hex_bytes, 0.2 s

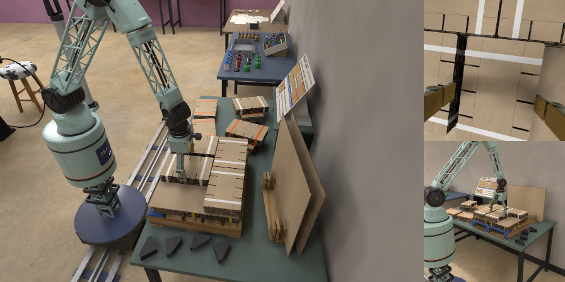R -141 866 892, 3 99 16, -16 16 -97, 162. Base. Camera 1055, -2 63 78, 100 3 0

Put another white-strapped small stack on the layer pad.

800785816817801800152800800800
